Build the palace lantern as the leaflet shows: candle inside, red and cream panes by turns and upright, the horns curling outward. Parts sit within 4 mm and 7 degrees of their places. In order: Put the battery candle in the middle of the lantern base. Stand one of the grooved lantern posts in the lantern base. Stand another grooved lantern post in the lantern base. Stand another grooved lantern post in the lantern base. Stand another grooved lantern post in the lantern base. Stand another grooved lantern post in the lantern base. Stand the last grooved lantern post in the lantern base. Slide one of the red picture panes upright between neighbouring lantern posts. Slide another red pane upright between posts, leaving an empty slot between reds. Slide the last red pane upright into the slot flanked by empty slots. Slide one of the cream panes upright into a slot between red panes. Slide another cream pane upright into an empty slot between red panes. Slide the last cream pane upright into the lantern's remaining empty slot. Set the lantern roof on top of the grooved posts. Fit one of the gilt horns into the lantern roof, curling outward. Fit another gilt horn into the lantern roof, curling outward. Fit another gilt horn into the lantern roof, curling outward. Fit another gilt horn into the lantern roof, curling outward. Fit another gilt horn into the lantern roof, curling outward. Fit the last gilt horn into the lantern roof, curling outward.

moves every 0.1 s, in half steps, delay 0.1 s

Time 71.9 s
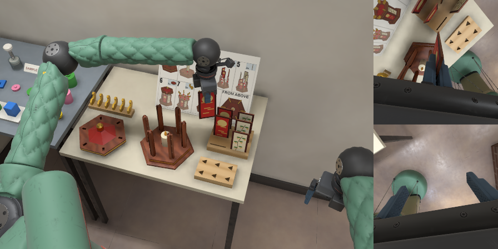C551 R592725365500600500587500451110e579689240 L507730477505600502529500404003e380697493

L389474520500462497500e402494502
L388488521501470499500e401504501
L385494521500474500500e398510498
L385498521500474500500e396512494
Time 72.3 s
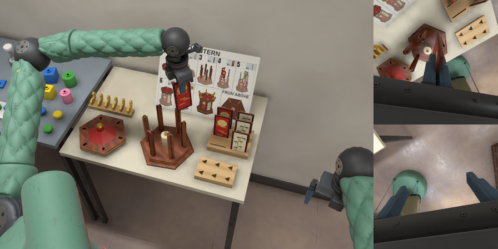C551 R592725365500600500587500451110e579689240 L483727482506600504552500414003e356697492

L389502520501472499500
L404514518501464499500
L424526514501460499500
L461530507500474500500
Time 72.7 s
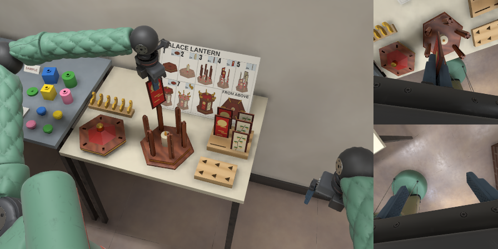C551 R592724365500600500587500451110e580689240 L463730486506600506572500430003e336700490

L485528502500490500500
L497518500
hold
hold
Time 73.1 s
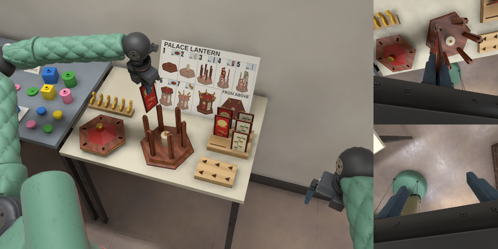C551 R592725365500600500587500451110e580689240 L461735487506600506575500433003e334702490

hold
hold
L499498499
L497502497
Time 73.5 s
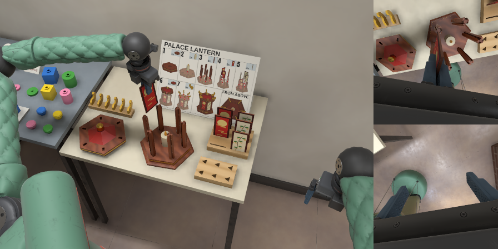C551 R592724365500600500587500451110e580689240 L461735486506600507575500433003e334702490

L497504497
L497504497
L496504496
L496506496e504500501
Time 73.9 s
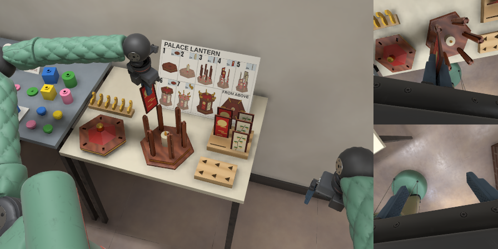C551 R592725365500600500587500451110e580689240 L461736486506600507575500433003e334703490

L496508496
L496510496
L494510495
L496508499497500500500
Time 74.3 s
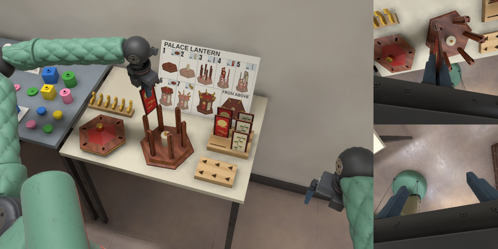C551 R592725365500600500587500451110e580689240 L461739485506600507575500433003e333703490

L497508500
hold
L499500499
hold
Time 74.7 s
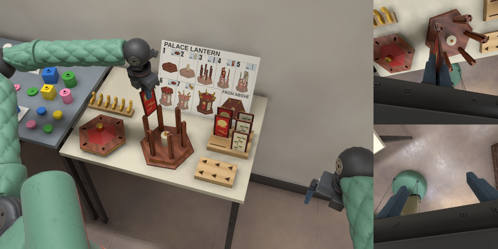C551 R592725365500600500587500451110e580689240 L461740485506600505575499433003e333704491

hold
L500506503496500504500
L502516507493500507500
L503532508492500509500
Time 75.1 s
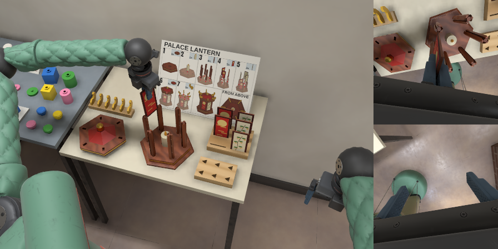C551 R592725365500600500587500451110e580689240 L462743486502600502575500433003e335705491

L502544507493500507500
L500564503e512526511
L497576500e502534510
L496582499e502538510
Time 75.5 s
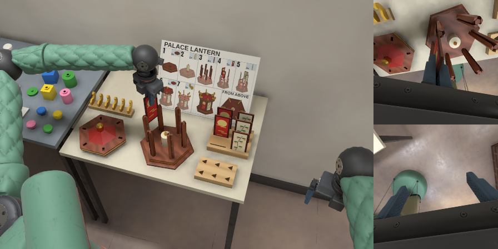C551 R592725365500600500587500451110e580689240 L462755487499600500575500433003e336710493

L496580499e505540510
L497576497e505536510
L499564499e506532508
L499546499e507524507
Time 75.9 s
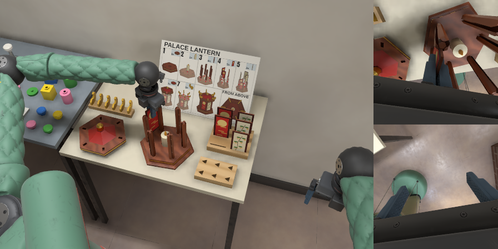C551 R592725365500600500587500451110e580689240 L462773487499600500575500433003e336717495

L497528500e506520505
L496510499e506508503
hold
hold
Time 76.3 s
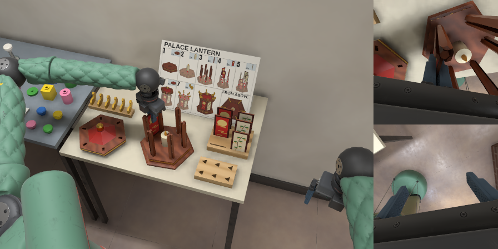C551 R592725365500600500587500451110e580689240 L462775487500600500575500433003e336719495

hold
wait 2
L499500499500500500521
hold
hold
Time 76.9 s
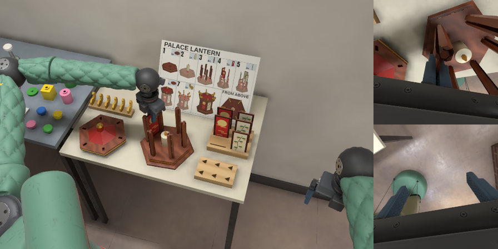C551 R592724365500600500587500451110e580689240 L462775487499600500575500433003e336719495

hold
hold
hold
L497488500
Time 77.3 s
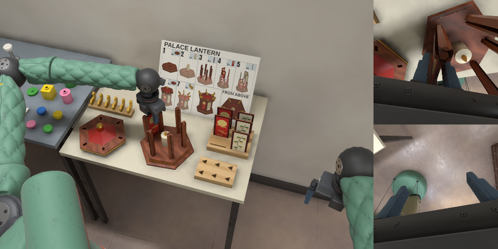C551 R592725365500600500587500451110e580689240 L462776487499600500575500433024e336719495

L497474500
L499452499499504499500
L499426499499508499500
L518416498500524500500e530466500
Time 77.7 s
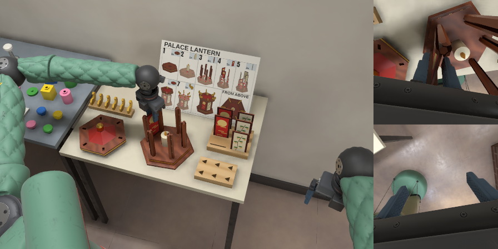C551 R592725365500600500587500451110e580689240 L462769487500600499573500432024e336716494

L549426497500548500500e564468508
L582452497500558500500e594480514
L602474496500554500500
L612490494500546500500
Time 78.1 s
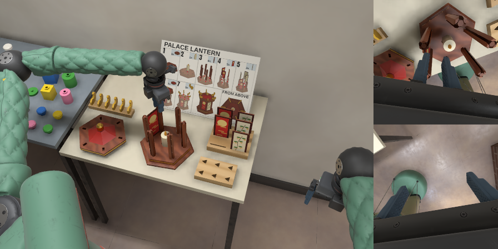C551 R592725365500600500587500451110e580689240 L475756487500600499547499412024e352710496

L612498494501538499500
L610504496501534499500e620504503
L609504495501532499500e620502497
L610508493501532499500e620512494
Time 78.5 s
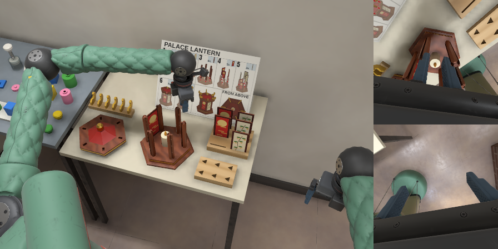C551 R592725365500600500587500451110e579689240 L499756486499600499520499402024e377710497

L612512494501534499500e620514489
L606518498501540499500e615518484
L593522497500546497500e604528485
L568522498500546497500e577526487
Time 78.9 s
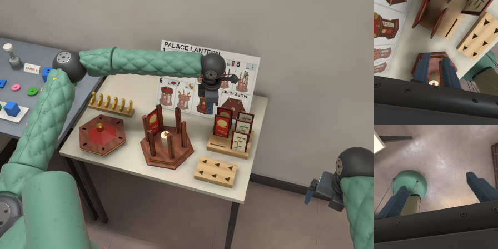C551 R592725365500600500587500451110e579689240 L525760485499600499488499401024e399713494

L535518497501536499500e548524493
L508508500501520499500e525514496
Le513510498
L497498500
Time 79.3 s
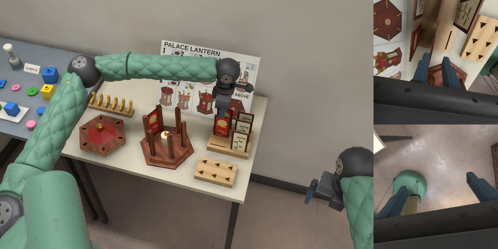C551 R592724365500600500587500451110e579688240 L530763485499600500471499404024e404715493

hold
hold
L499514504501500499500
L497534509
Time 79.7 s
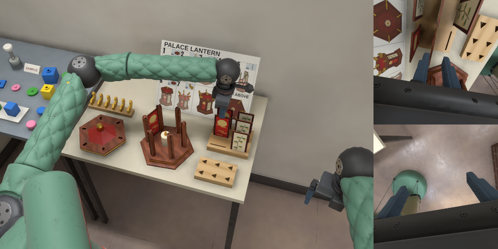C551 R592725365500600500587500451110e579689240 L530764485499600500471500404024e404716493

L496562507
L497578503e509546505
L499568499e511536502
L497542497
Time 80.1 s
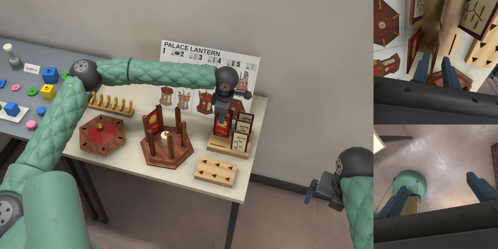C551 R592724365500600500587500451110e579688240 L530778486500600500471500404024e404723495

L497516497
hold
hold
L497498500499500499476
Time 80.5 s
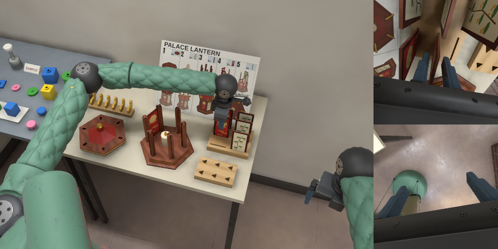C551 R592724365500600500587500451110e579689240 L530782486500600500471500404024e404725495

hold
hold
hold
hold
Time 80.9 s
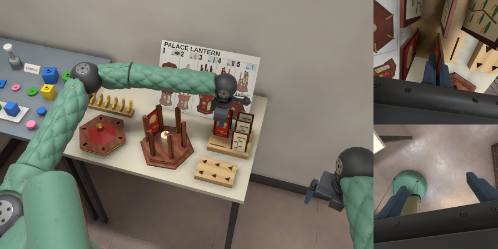C551 R592725365500600500587500451110e579689240 L530782486500600500471500404003e403725495

hold
L499484499
L499466499
L497442497
L496424496e510470493
L488406492501498499500e503456491
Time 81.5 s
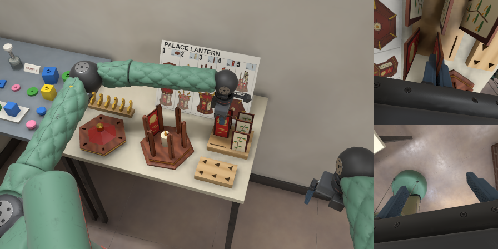C551 R592725365500600500587500451110e579689240 L530774486500600499471500404003e403720494

L481394485500498497500e497452492
L469396471500498497500e486458495
L456406459499496499500e476462497
L441422448500496497500e462466500
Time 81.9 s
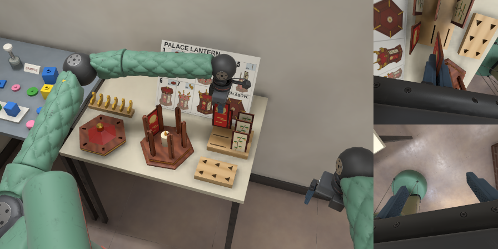C551 R592724365500600500587500451110e579689240 L526753481502600500472501404003e398710494

L431436439497496497500e453474503
L423446439e448478503
L416450444499498499500
L409452451499498499500
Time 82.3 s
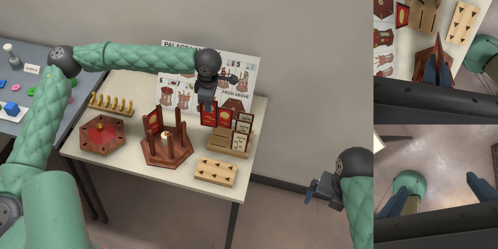C551 R592725365500600500587500451110e579689240 L511740469504600499475500403003e384703494

L405452461499496499500
L398452471499496499500
L396454483499496499500e414490499
L394460491497498497500e408494496
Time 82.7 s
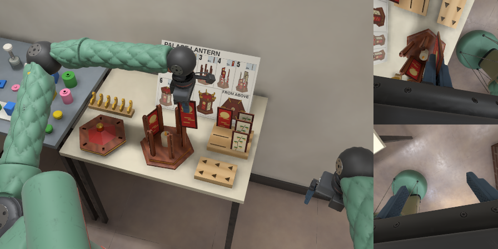C551 R592724365500600500587500451110e579689240 L488729461506600499478501403003e366700494

L397474497497498497500e408506496
L416506499499496499500
L441536499499496499500
L469544498
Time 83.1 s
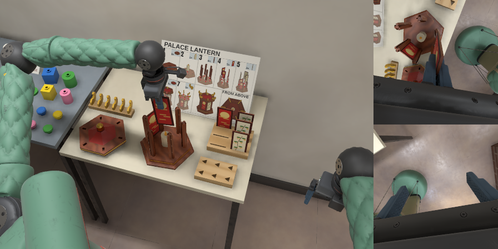C551 R592724365500600500587500451110e580689240 L472728461508600499480500402003e348703494

L487536499
L497516500
L499504499
hold
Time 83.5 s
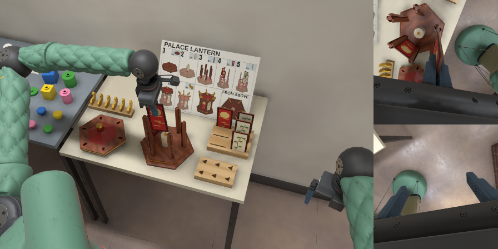C551 R592725365500600500587500451110e580689240 L470735461508600498480500402003e346706494

L496498499501500499500
hold
hold
hold
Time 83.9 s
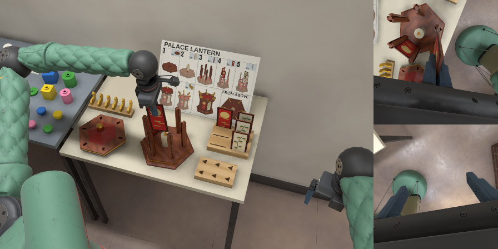C551 R592725365500600500587500451110e580689240 L470735461509600499480500402003e346706494

L497500500
L496502499499498501500
L494504500
L494504500
L494506500
